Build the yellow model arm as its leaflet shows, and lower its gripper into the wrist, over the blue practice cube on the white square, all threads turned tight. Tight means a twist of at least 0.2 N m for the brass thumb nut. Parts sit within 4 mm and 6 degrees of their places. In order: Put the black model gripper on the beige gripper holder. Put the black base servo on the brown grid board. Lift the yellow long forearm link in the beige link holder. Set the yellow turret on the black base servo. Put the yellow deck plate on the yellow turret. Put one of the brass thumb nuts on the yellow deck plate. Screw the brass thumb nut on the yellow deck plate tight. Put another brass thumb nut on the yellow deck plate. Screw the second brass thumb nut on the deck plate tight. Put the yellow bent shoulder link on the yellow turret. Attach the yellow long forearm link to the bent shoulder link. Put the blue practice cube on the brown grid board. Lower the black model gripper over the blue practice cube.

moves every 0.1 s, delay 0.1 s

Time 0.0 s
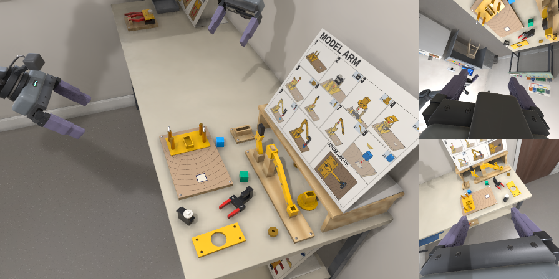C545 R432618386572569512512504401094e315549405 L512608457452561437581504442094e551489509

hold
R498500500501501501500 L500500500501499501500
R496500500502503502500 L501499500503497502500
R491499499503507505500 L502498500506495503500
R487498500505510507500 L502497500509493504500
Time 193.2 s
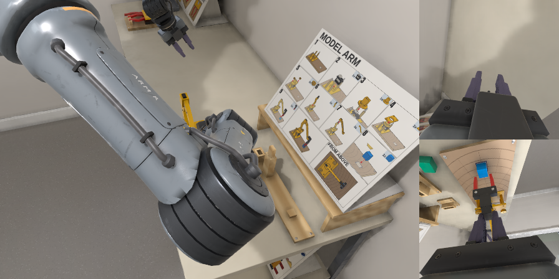C545 R494660408478574564405500468017e502571298 L480660529545588517425547454034e401546549

hold
R501503500501500499500
R501505499
R500506499
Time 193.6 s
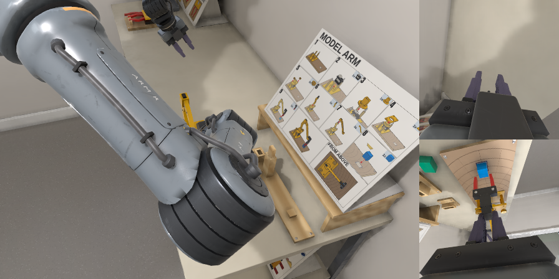C545 R494661407479574564405501468017e502571298 L480660529545588517425547454034e401546549

R500507500
R500509501
R500512500
R500512500
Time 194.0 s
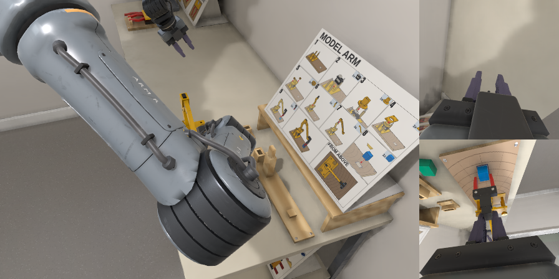C545 R494665407479574564405501468017e502573300 L480660529545588517425547454034e401546549

R500509500
R500505500
hold
hold
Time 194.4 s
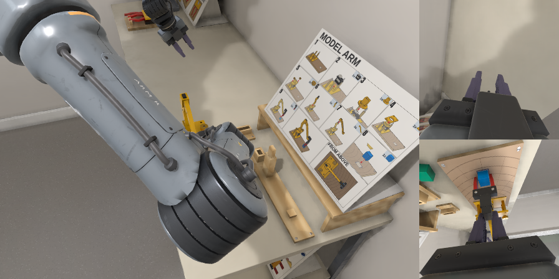C545 R494668408479574564405501468017e501575300 L480660529545588517425547454034e401546549

hold
R501500500500500500512
hold
hold
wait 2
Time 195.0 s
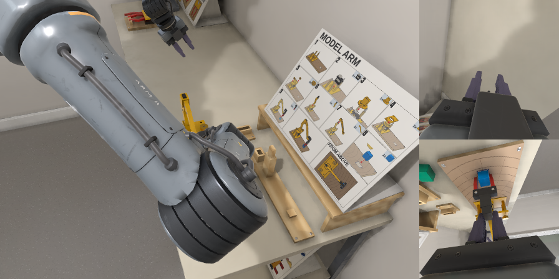C545 R494668408479574564405501468029e501575300 L480660529545588517425547454034e401546549

hold
R500497497
R502492493
R504486488
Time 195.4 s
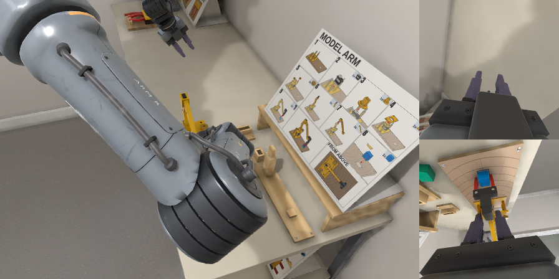C545 R494667407479574564405501468029e501573299 L480660529545588517425547454034e401546549

R506479483
R507471479e496475479
R507464477e494469476
R507461479
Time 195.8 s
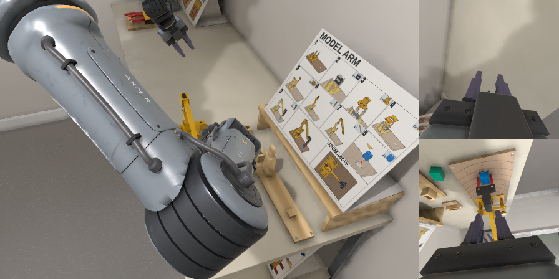C545 R497656399479574564405501468029e499563290 L480661529545588517425547454034e401546549

R506462481
R504469485
R503478490
R502488495
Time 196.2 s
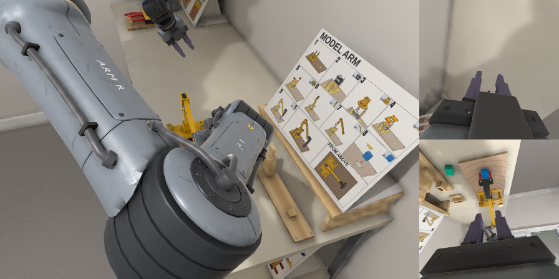C545 R499641391479574564405501468029e494553282 L480661529545588517425547454034e401546549

R501495498
hold
hold
hold
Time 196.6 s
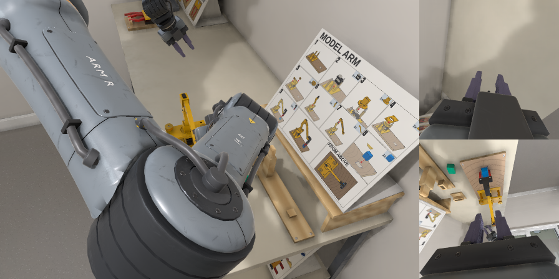C545 R499639390479574564405501468029e494553281 L480660529545588517425547454034e401546549

hold
hold
hold
hold
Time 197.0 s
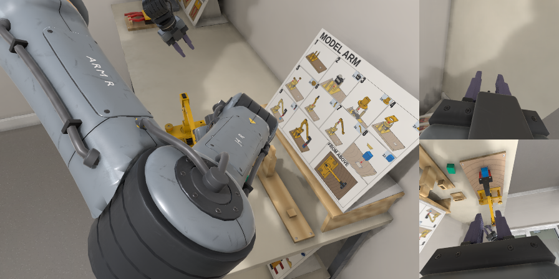C545 R500639390479574564405501468029e494553281 L480660529545588517425547454034e401546549

hold
hold
hold
hold
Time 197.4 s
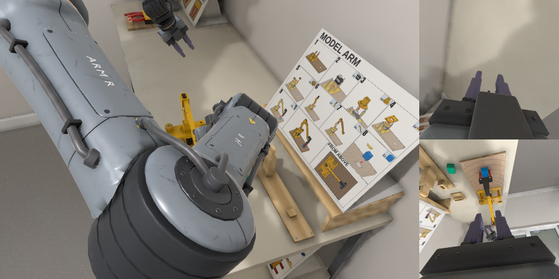C545 R500639390479574564405501468029e494553281 L480660529545588517425547454034e401546549

done
